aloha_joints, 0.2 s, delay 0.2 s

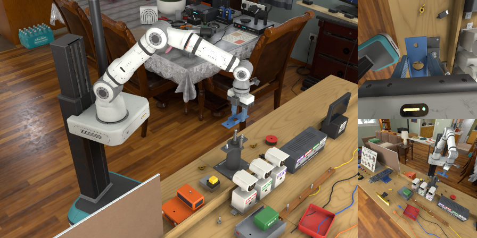R joints -8 38 76 0 67 -60, 682 88 218, 0 0 -100, 93 -37 0, 42. Torso joints 490. Base. Camera 1039 -1200 1127, -37 73 -57, 90 44 -1
[-0.141, 0.656, 1.325, -0.001, 1.164, -1.053, 0.38, 0.490, 0.000, 0.000, 0.000]

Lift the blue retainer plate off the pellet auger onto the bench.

[-0.222, 0.719, 1.455, 0.002, 0.971, -0.972, 0.29, 0.490, 0.000, 0.000, 0.000]
